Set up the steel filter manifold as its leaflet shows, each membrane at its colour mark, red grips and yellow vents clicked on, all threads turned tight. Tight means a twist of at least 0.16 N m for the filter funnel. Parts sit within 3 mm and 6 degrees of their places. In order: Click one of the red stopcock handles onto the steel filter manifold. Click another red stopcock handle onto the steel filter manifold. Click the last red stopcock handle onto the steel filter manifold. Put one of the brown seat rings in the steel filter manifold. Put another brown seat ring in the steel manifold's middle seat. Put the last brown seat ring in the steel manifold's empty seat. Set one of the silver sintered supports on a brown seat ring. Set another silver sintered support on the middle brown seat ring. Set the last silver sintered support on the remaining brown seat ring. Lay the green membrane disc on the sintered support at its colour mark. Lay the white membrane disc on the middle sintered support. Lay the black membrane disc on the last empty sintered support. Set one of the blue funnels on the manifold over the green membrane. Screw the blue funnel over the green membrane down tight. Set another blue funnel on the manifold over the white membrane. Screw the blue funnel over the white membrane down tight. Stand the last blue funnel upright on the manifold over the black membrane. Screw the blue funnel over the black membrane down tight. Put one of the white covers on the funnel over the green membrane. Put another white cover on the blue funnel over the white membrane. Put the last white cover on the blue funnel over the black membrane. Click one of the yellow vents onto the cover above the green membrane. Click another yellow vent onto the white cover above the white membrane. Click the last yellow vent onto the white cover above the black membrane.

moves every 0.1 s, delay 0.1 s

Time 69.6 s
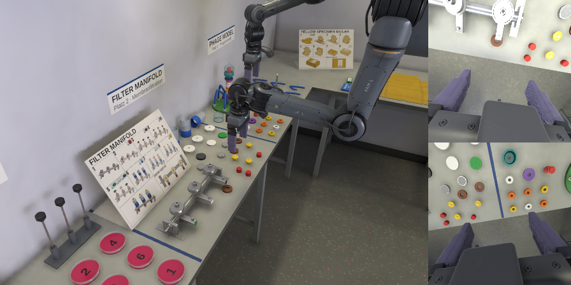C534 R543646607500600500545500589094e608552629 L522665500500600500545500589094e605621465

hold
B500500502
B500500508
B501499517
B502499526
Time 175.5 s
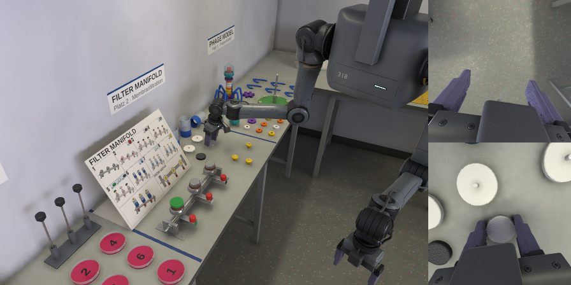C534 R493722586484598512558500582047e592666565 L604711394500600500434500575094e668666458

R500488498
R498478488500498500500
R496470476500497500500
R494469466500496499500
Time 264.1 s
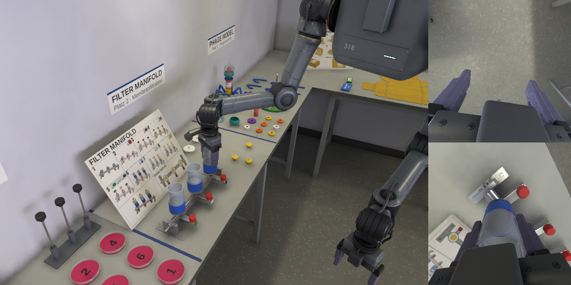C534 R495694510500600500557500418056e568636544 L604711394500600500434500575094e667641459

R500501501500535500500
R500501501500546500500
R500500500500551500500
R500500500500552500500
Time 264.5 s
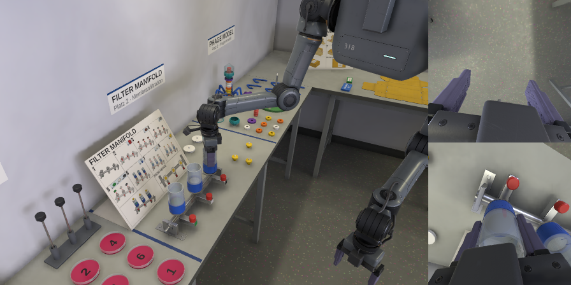C534 R495694510500600500505500400056e571637545 L604711394500600500434500575094e667641459

R500500500500553500500
R500500500500553500500
R500500500500552500500
R500500500500552500500
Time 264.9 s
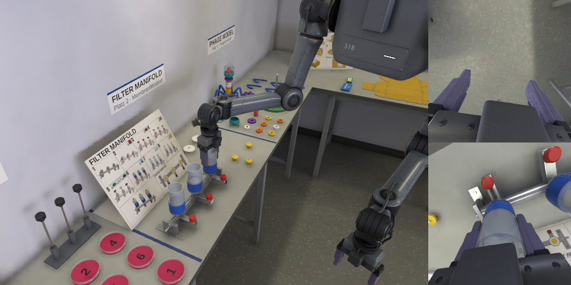C534 R495694510500600500439500421056e574639547 L604711394500600500434500575094e666641459

R500500500500552500500
R500500500500553500500
R500501500500553500500
R500501500500552500500
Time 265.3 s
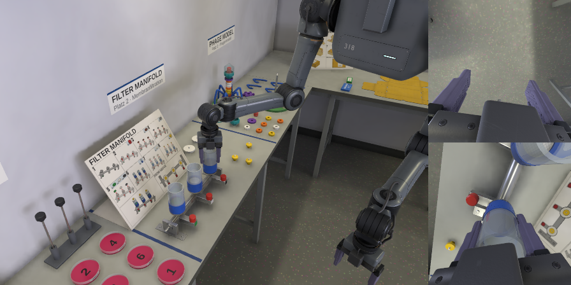C534 R495694510500600500400500500056e576639549 L604711394500600500434500575094e667641459

R500501500500552500500
R500501500500553500500
R500501500500553500500
R499501500500552500500
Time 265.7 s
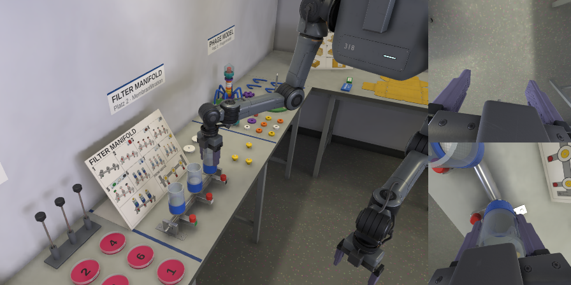C534 R495694510500600500431500573056e577639550 L604711394500600500434500575094e667641459

R499501500500552500500
R499501500500553500500
R499501500500553500500
R499500500500552500500
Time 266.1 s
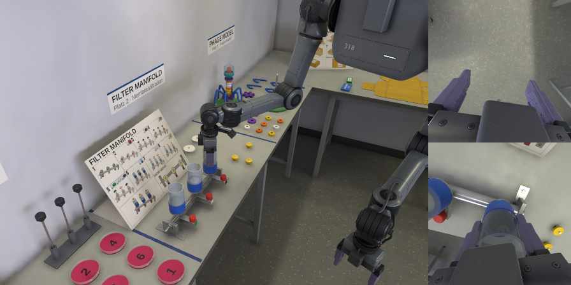C534 R495694510500600500506500600056e575639550 L604711394500600500434500575094e667641459

R499500500500552500500
R499500500500553500500
R500500501500553500500
R500500501500552500500e487495493
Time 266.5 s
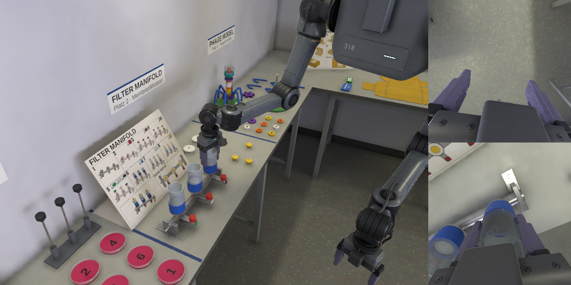C534 R495694510500600500576500565056e571638549 L604711394500600500434500575094e667641459

R500500501500552500500
R500500500500553500500e493498495
R500500500500552500500e499500498
R500500501500552500500e500501499
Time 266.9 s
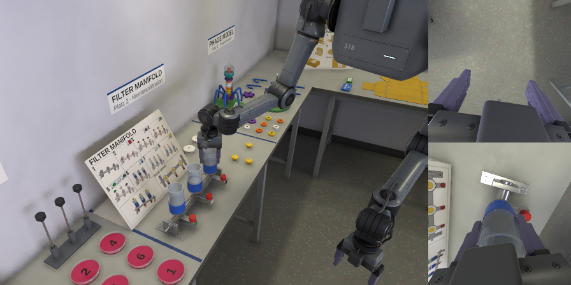C534 R495694510500600500599500489056e567636546 L604711394500600500434500575094e666641459

R500500501500552500500e500500500
R500501501500550500500e501501500
R500500501500544500500e501501500
R500500500500527500500
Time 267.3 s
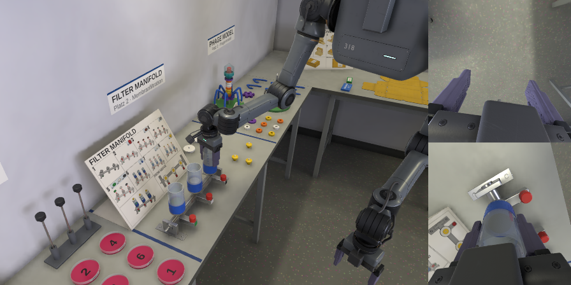C534 R495695510500600500567500426057e567636546 L604711395500600500434500575094e667641459

R500500500500514500500
hold
hold
R500500500500502500514
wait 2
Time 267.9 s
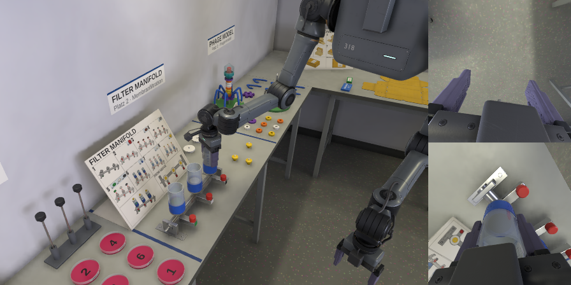C534 R495695510500600500554500416056e567636546 L604711394500600500434500575094e666641459

hold
hold
hold
R500499500500497500500
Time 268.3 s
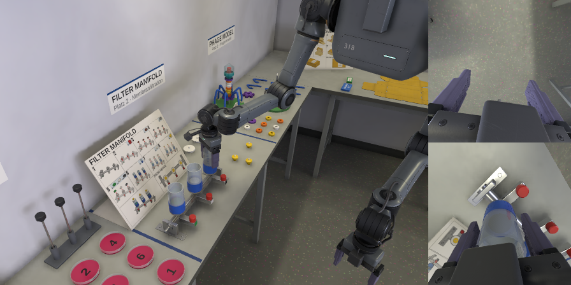C534 R495695510500600500552500415070e567636546 L604711395500600500434500575094e666641459

R500496500500483500500
R500491500500466500500
R500488501500455500500
R500487501500451500500
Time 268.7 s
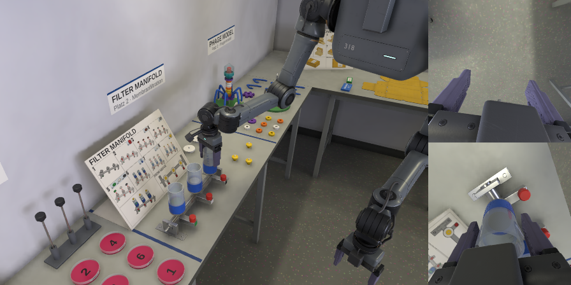C534 R495693510500600500573500432070e567637549 L604711394500600500434500575094e666641459

R500486500500449500500
R500486500500449500500
R500487500500449500500
R500487500500449500500
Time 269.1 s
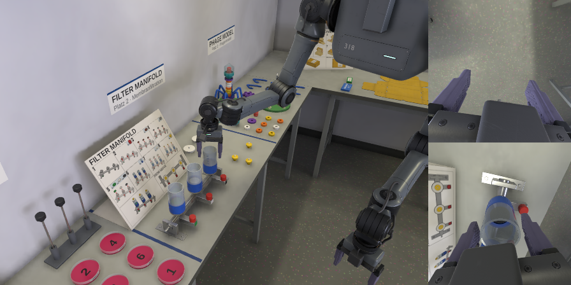C534 R495686510500600500600500503070e569638554 L604711394500600500434500575094e666641459

R500487500499452499500
R500488500500458499500
R500488500500475500500
R498487504500491501500
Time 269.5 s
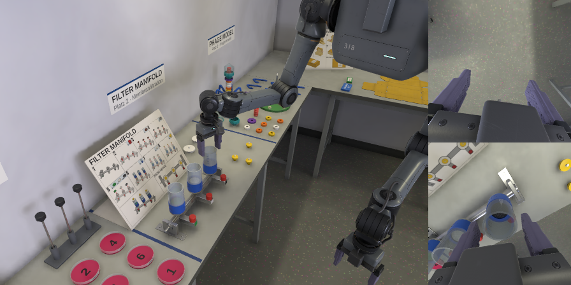C534 R495681510500600500573500569070e571638554 L604711394500600500434500575094e666641459

R492485517500495501500
R486486531500494502500
R482499540501492503500
R481515542501490503500
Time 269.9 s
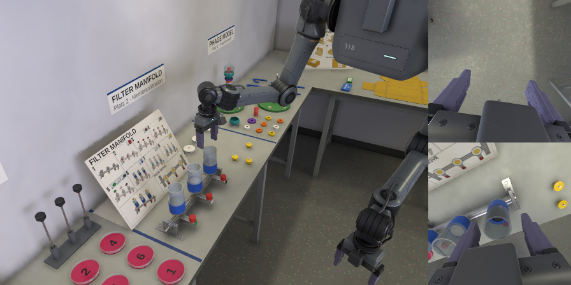C534 R493675515499600500564501577070e570638557 L604711394500600500434500575094e666641459

R481524541501489504500
R481528540502488504500
R481530540503487504500
R482531538502487505500
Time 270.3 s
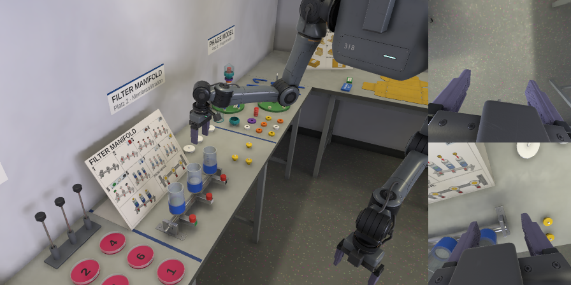C534 R484682533493600501551503586070e573639558 L604711394500600500434500575094e666641459

R482532538502488505500
R482532538503488505500
R482531538503489504500
R482530536502490504500
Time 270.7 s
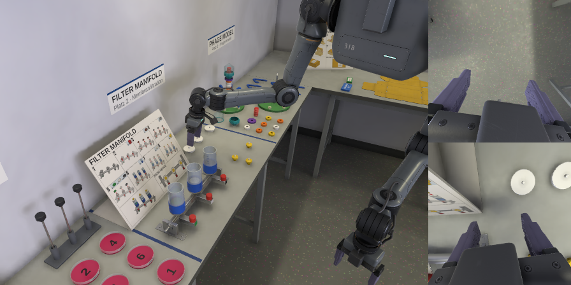C534 R475698553486599502531502595070e572639558 L604711394500600500434500575094e667641459

R484525532502492503500
R487520527502494502500
R490513519501496502500
R495508512
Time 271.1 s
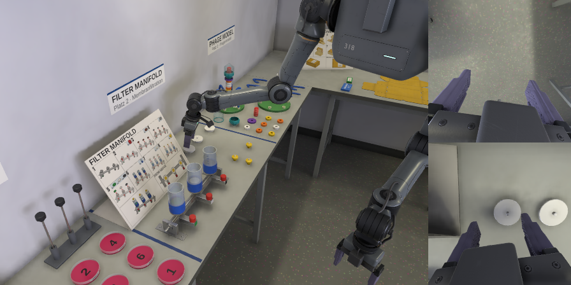C534 R468709567482598503518500598070e566637560 L604711395500600500434500575094e666641459

R498503506501499501500
hold
R500500499
hold
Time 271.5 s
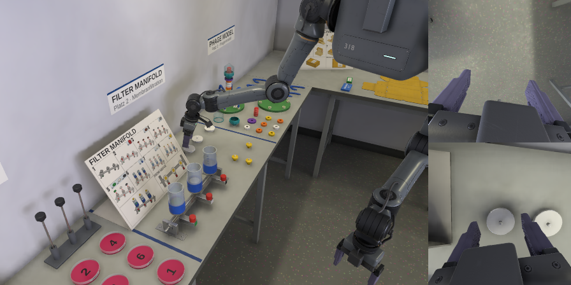C534 R466711570480598503516500599070e565637562 L604711395500600500434500575094e666641459

R501502500
R500507500
R500513500
R500516500
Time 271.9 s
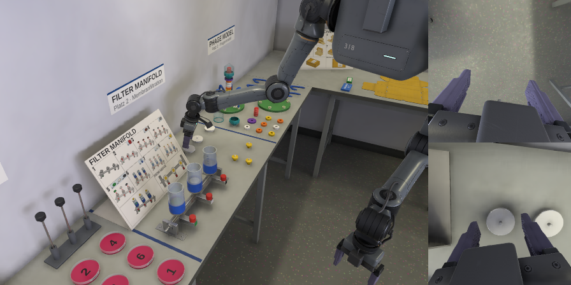C534 R466713570480598504516500599070e565636562 L604711395500600500434500575094e666641459

R500517500
R500513500
R499507500
R500503500
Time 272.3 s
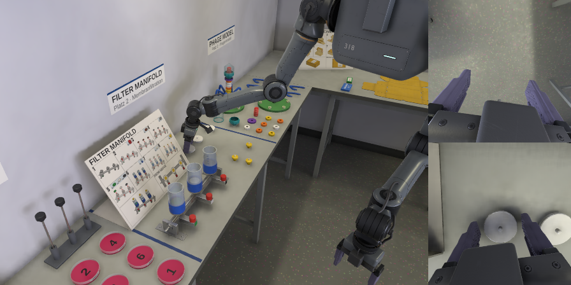C534 R466720570480598504516500599070e562636562 L604711394500600500434500575094e667641459

R500501500
R501501500500500500475
R500500500
hold
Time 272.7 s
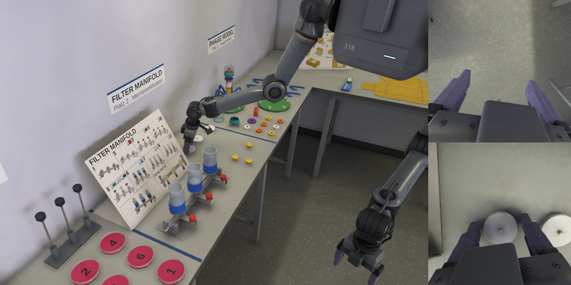C534 R466720570480598504516500599070e562635562 L604711394500600500434500575094e667641459

hold
hold
hold
hold
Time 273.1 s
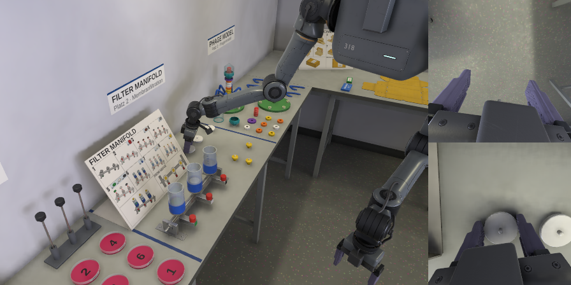C534 R466720570480598504516500599056e562635562 L604711394500600500434500575094e666641459

hold
R500495500
R501488498
R506477490500498499500
R510467480500496499500
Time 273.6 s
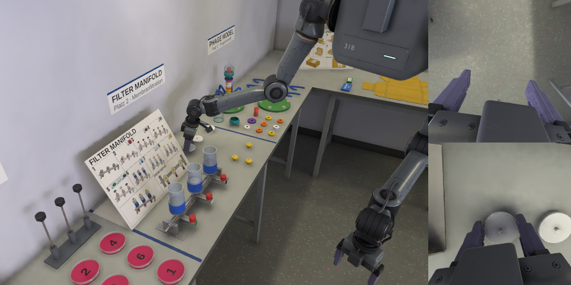C534 R467717569480598503516500599056e563636561 L604711395500600500434500575094e666641459

R512463471500495500500
R511463465500494500500
R510465462500492499500
R508466459499492499500
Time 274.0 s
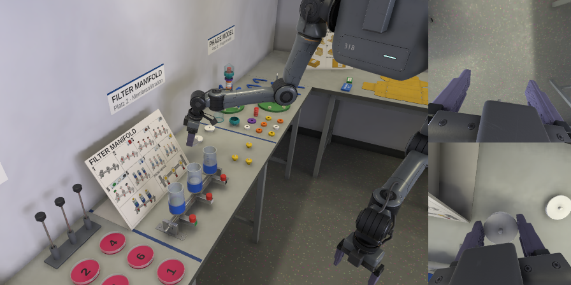C534 R472700556480598502507499600056e572639559 L604711394500600500434500575094e666641458

R507468458499492499500
R506470456500491499500
R504471455500490499500
R503472455500490499500
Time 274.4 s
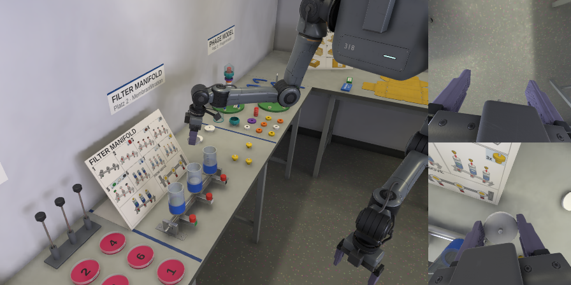C534 R475686537481598499494500600056e574639557 L604711395500600500434500575094e666641458

R503474454500490500500
R502476453499490500500
R501478452499490500500
R499479451500490500500
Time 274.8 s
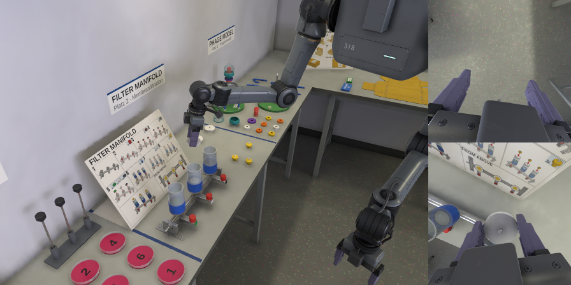C534 R477675517482598496479500598056e570638552 L604711395500600500434500575094e667641459

R498481450500491500500
R497483449499491500500
R496487449499490500500
R494490448500491500500
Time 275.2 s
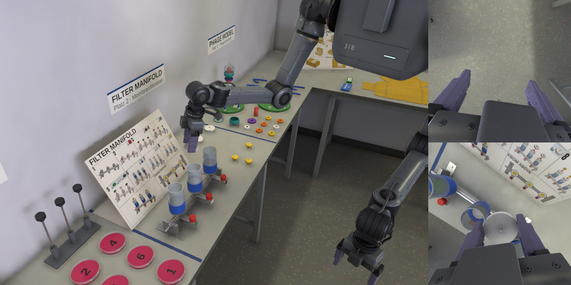C534 R476668497482598494466500594056e563635544 L604711395500600500434500575094e667641459

R492494448500492500500
R490499448499492501500
R488505450499492501500
R486510453499493500500
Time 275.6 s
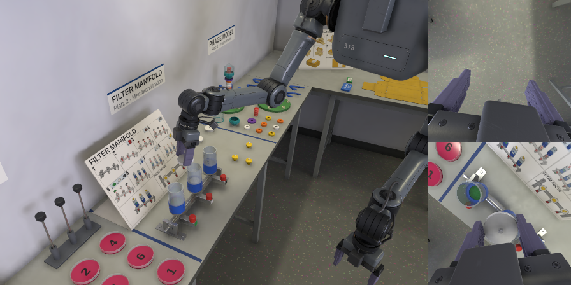C534 R472665471483598491453500588056e554627532 L604711394500600500434500575094e667641459

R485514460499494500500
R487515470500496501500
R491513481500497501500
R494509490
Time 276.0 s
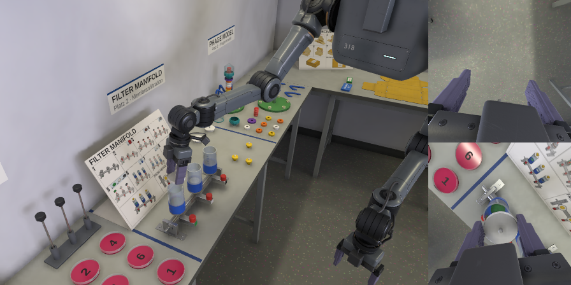C534 R467671455484598490446499584056e545616520 L604711394500600500434500575094e667641459

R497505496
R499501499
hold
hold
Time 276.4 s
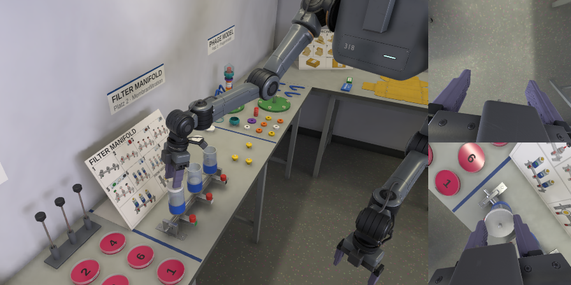C534 R466673453483598489445500584045e543612518 L604711395500600500434500575094e667641459

hold
R500500500500500500525
hold
hold
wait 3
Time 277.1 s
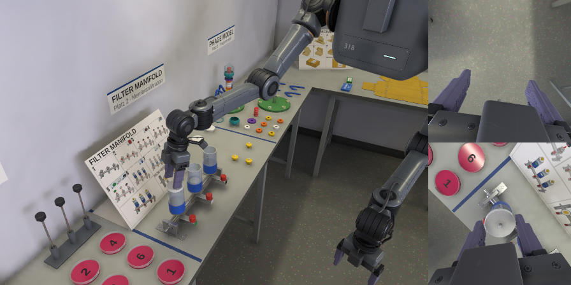C534 R466673453483598489445500584052e543613518 L604711394500600500434500575094e666641459

hold
R502501501499500500500
R505502502498500499500
R505505502
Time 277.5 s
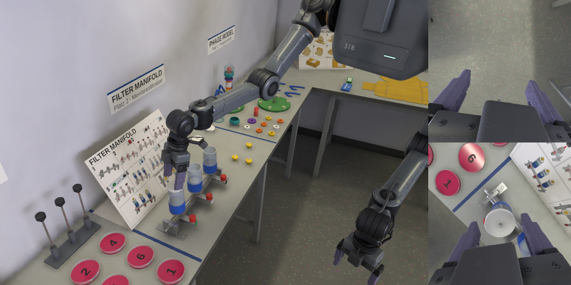C534 R466673453483598489445500584070e544613518 L604711394500600500434500575094e666641459

R503508501499500499500
R501509500499500499500
R499509500
R499506499
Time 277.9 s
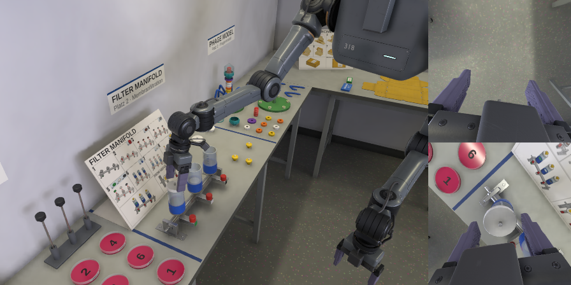C534 R467676454485598487445503583070e545615519 L604711394500600500434500575094e666641459

R499504499
hold
hold
R500500500500500500475
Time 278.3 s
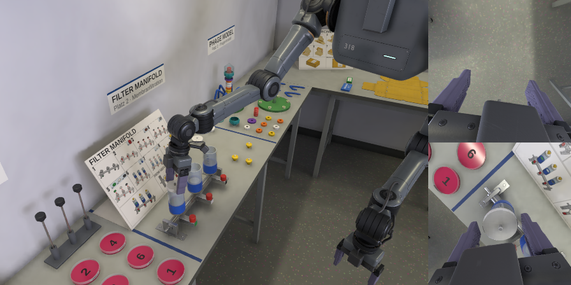C534 R467678453485598487445503583070e544614518 L604711394500600500434500575094e667641459

hold
hold
hold
hold
hold
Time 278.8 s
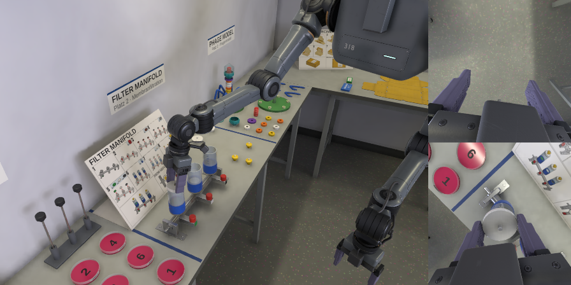C534 R467678453485598487445503583056e544614518 L604711395500600500434500575094e667641459

hold
hold
R500498501502500498500
R500496501503500496500
R500494500505500495500
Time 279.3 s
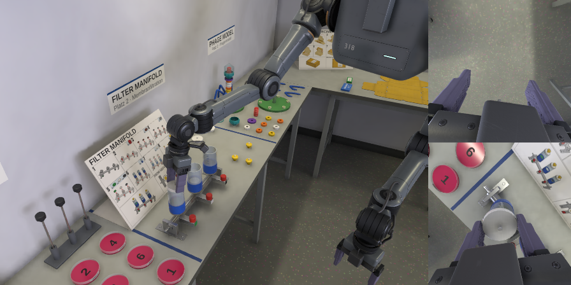C534 R467678454487599489445502583056e544613518 L604711395500600500434500575094e666641459

R501495501506500495500
R500495501504500496500
R500497502503500497500
hold
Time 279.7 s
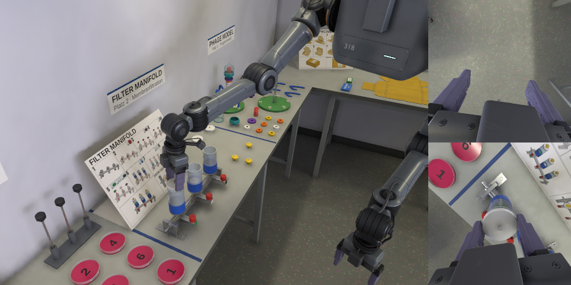C534 R467675454494600495445500584056e539606514 L604711394500600500434500575094e667641459

hold
hold
R500503499
R500506499
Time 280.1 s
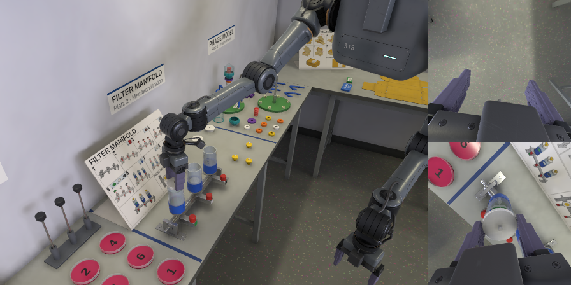C534 R467676454494600496445500584056e539604514 L604711395500600500434500575094e667641459

R501507500
R500507500
R500506500
R500503500
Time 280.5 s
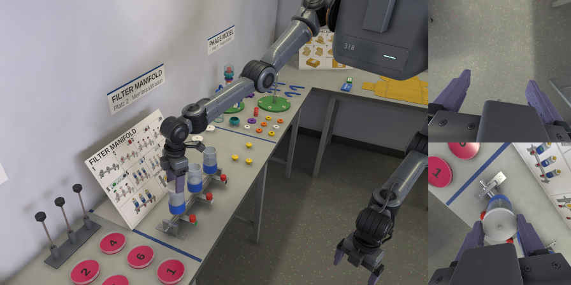C534 R467679454494600496445500584056e538603513 L604711395500600500434500575094e667641459

hold
R500501500
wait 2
R501501500499500500515
hold
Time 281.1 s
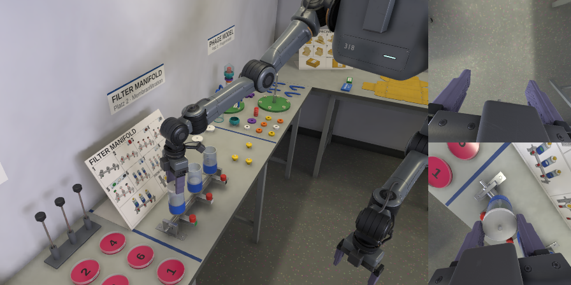C534 R467679454494600496445500584056e538603513 L604711394500600500434500575094e666641459

hold
hold
hold
hold
